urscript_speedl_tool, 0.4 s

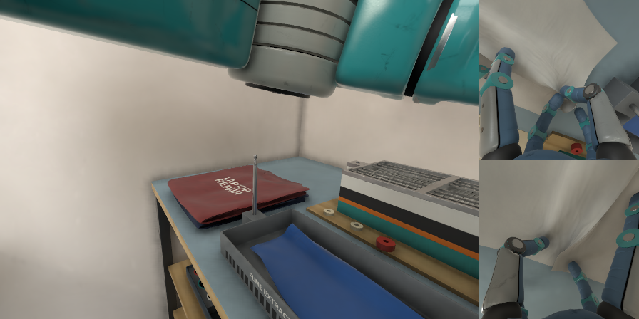R 357 257 -114, 1 100 0, 100 -1 8, 40, tips 0 -27 123, 96 0 108, 0 27 123, -95 0 110. L 281 219 49, 0 100 0, -97 0 -24, 0, tips 0 11 120, 76 0 122, 0 -1 118, -41 0 123. Base. Head 39 15. Camera 270, 0 26 97, 100 0 0

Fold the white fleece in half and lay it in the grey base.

speedl(in_tool([0.000, 0.000, 0.000, 0.00, 0.00, 0.00]), a=5) # right
rq_move(221) # right
set_thumb([0.000, 0.011, 0.001]) # right
set_index([0.000, 0.000, 0.000]) # right
set_middle([0.000, -0.010, 0.001]) # right
set_ring([0.000, 0.000, 0.000]) # right
speedl(in_tool([0.000, 0.000, 0.000, 0.00, 0.00, 0.00]), a=5) # left
rq_move(255) # left
set_thumb([0.000, 0.000, 0.000]) # left
set_index([0.000, 0.000, 0.000]) # left
set_middle([0.000, 0.000, 0.000]) # left
set_ring([0.000, 0.000, 0.000]) # left
set_base([0.000, 0.000, 0.000])
set_head([0.00, 0.00])
